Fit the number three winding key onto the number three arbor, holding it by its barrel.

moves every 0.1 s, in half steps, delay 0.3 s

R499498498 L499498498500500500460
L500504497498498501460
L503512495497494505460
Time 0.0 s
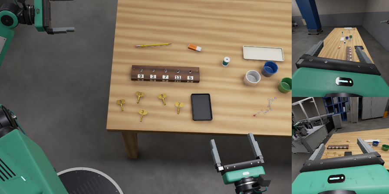C567 R568724308482506598598501518110e538781196 L439719419599507511509521403110e335779368

R499498496 L508528491494490511460
L511546488488484516460
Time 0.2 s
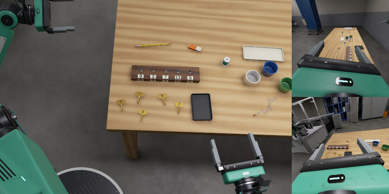C567 R568724308482506598598501518110e538781196 L439720419599508512510520403072e335779367

L512558487484480522480
L514562485483478523500
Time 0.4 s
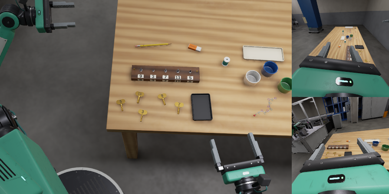C567 R568724308482506598598501518110e538781196 L440723418598512514512519403045e333778367

L512556487484480522500
L506542489488484516500
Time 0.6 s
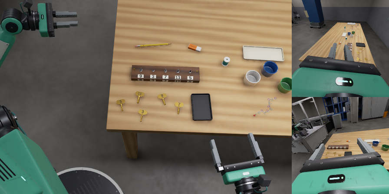C567 R568724308482506598598501518110e538781196 L442731416595523522519513403025e330776365

L505530490492488512500
L502530493494490511500e528532499
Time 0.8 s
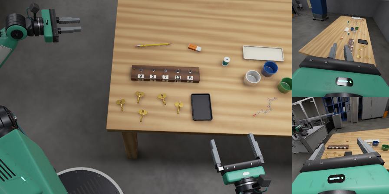C567 R568724308482506598598501518110e538781196 L443736415591531527525510404025e328774365

L502532493492488512500e600596493
L506544492488484516500e666634483
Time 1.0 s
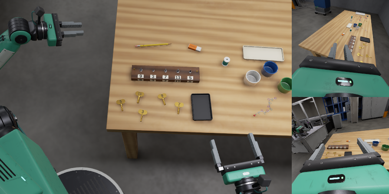C567 R568724308482506598598501518110e538781196 L443739415589534529528508404025e327773365

L512554487483480520500e689622477
R500500497 L514562483483478523500e675590470
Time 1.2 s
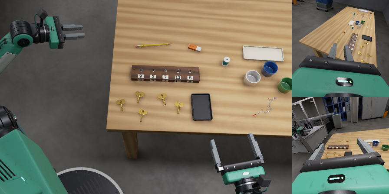C567 R568724308482506598598501518110e538781196 L444744414585540533533506406025e336783364

L511564480481478524500e651562467
L510566481481478527500e626542465
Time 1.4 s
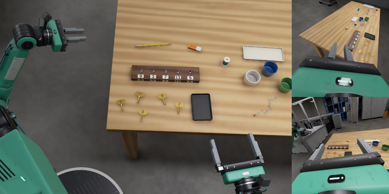C567 R568724308482507598598501518110e538781196 L445748413581546535538504408025e356796361

L508566482483476526500e603530463
L508564482481476524500e585522464
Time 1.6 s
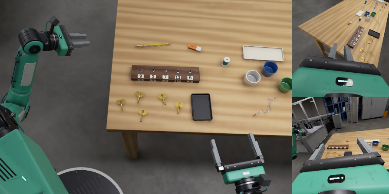C567 R568724308482506598598501518110e538781196 L447755411574555538545501411025e372804357

L508558482483478523500e569516467
L505542485488484516500e549510474
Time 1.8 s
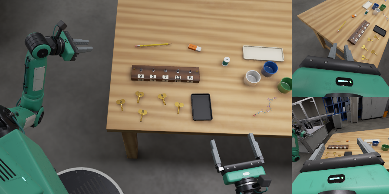C567 R568724308482506598598501518110e538781196 L448763409565565540552500415025e383807352

L502528490492490512500e530506482
L499514496e516502494
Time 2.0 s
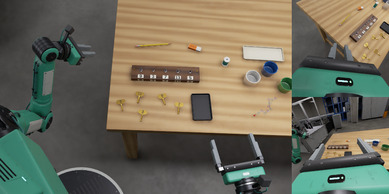C567 R568724308482506598598501518110e538781196 L449770407554574541560500420025e391809348

Le507500499
hold
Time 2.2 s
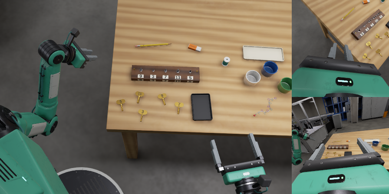C567 R568724308482506598598501518110e538781196 L450773406550576541563500422025e394810346

hold
hold
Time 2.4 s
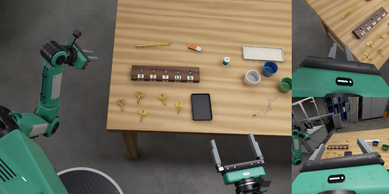C567 R568724308482506598598501518110e538781196 L449773406550577540563500422025e395810346

hold
hold
L497498500
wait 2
R493504504494500500460
R484514509489502499460
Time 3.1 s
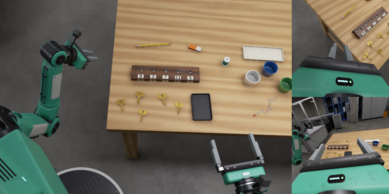C567 R568724308482506598598501518110e538781196 L449773406550577540563500422025e395810346

R473528518479502500460
R466540524472504501460
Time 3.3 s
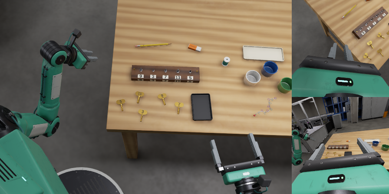C567 R568725308482508598598501518098e538780196 L449773406550577540563500422025e395810346

R458546528466504500460
R454548529463504500479
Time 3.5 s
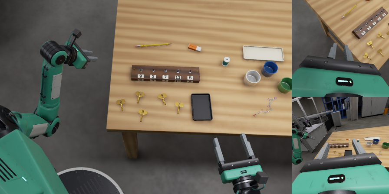C567 R565729311483517597598503517056e539779195 L449773406550577541563500422025e395810346

R457548530462504502500
R458548528462506502500
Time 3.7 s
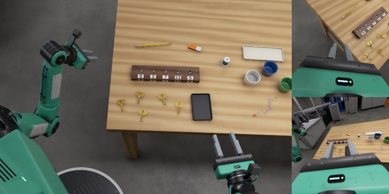C567 R560734314484530594599506515024e541776195 L449773406550577541563500422025e395810346

R455550528460506500500
R454548527462504499500
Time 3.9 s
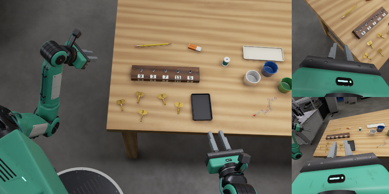C567 R557738317485539591599507513024e544773196 L449773406550577541563500422025e395810346

R454546527463504500500
R456548525462504502500
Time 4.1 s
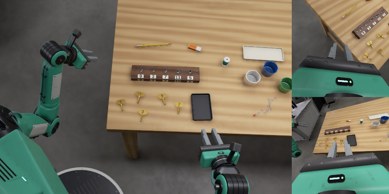C567 R551745321487555582599510509024e546770200 L449773406550577541563500422025e395810346

R454548527462504502500
R454546527462504502500e505486573
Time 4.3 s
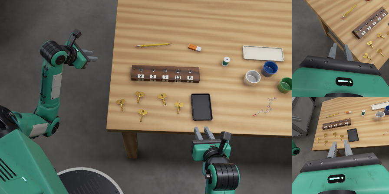C567 R548749323488563577599510507024e548768205 L449773406550577541563500422025e395810346

R456546525463504500500
R456546525463504500500
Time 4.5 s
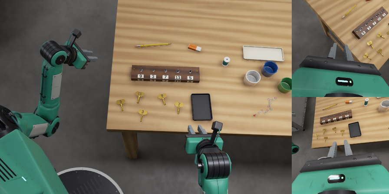C567 R542756327489576565599512503024e549766212 L449773406550577541563500422025e395810346

R454544524463504500500
R454544524462504502500
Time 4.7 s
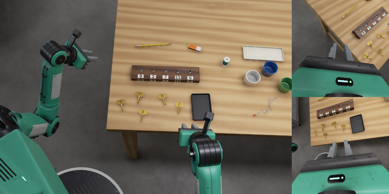C567 R537761330489584554599513500024e549764220 L449773406550577541563500422025e395810346

R454542524462504502500e492476576
R454542524463504500500e499458569
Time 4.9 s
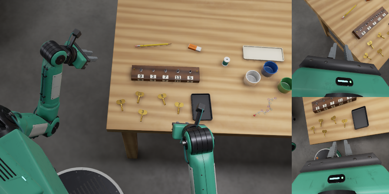C567 R533765332490589545599513497024e549763227 L449773406550577541563500422025e395810346

R456542522463504500500e504442568
R457540521463504500500e501438568
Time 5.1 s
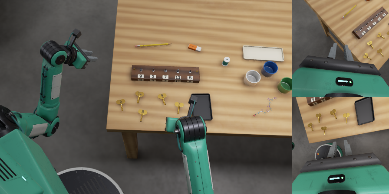C567 R527771335490595528599513493024e548760235 L449773407550577540563500422025e395810346

R456538522463504500500e492438573
R453540522463504500500e483442578
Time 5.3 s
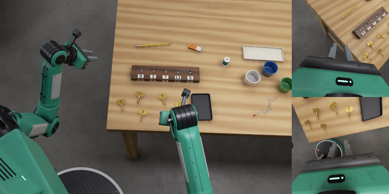C567 R524774337490598518599512491024e549754242 L449773406550577540563500422025e395810346

R453540522462506502500e474444580
R456538522462506502500e464448584
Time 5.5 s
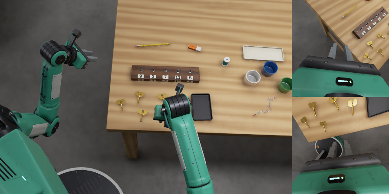C567 R518780341490600501599510487024e548748250 L449773407550577541563500422025e395810346

R456536522464504502500e456454583
R456536522464504502500e444460585
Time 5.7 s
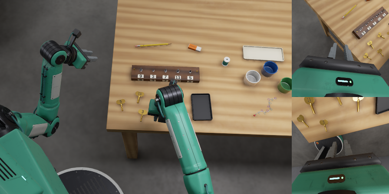C567 R514784343490599490598509484024e546742259 L449773407550577540563500422025e395810346

R457538521464504502500e433468587
R460538521466504500500e423478585
